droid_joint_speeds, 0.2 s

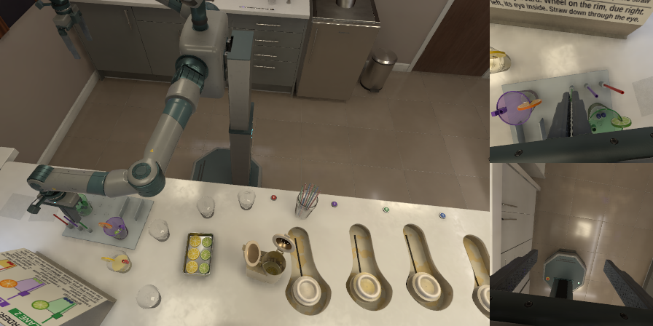R joints 112 12 -90 79 -70 98 -112, 621 1 396, 0 0 -100, 0 -100 0, 128. L joints 35 86 -37 89 79 -87 -94, 466 730 142, 2 14 -99, 100 -9 0, 4. Torso joints 844. Base. Camera -222 1100 1202, 4 -55 -83, -100 -9 1

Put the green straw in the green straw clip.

[0.00, 0.00, 0.00, 0.00, 0.00, 0.00, 0.00, 0.00, 0.08, 0.01, 0.06, 0.02, 0.01, -0.15, -0.01, 0.96, 0.000, 0.000, 0.000, 0.00]
